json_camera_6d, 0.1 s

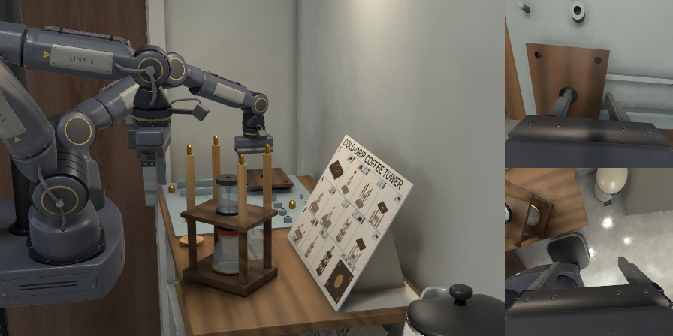R -175 37 1353, 1 96 29, -1 29 -96, 110. L 5 21 2266, 0 96 28, -98 6 -18, 64. Base. Camera 712, -1 -96 -28
{"right": {"position": [-0.175, 0.037, 1.353], "rotation": [1.000, -0.003, -0.013, -0.012, 0.285, -0.958], "gripper": 0.110}, "left": {"position": [0.005, 0.021, 2.266], "rotation": [0.191, 0.274, -0.943, -0.982, 0.058, -0.182], "gripper": 0.064}, "base": [0.000, 0.000, 0.000]}

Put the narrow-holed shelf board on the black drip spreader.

{"right": {"position": [-0.175, 0.037, 1.353], "rotation": [1.000, -0.003, -0.013, -0.012, 0.286, -0.958], "gripper": 0.110}, "left": {"position": [0.005, 0.029, 2.269], "rotation": [0.192, 0.274, -0.942, -0.981, 0.059, -0.182], "gripper": 0.064}, "base": [0.000, 0.000, 0.000]}
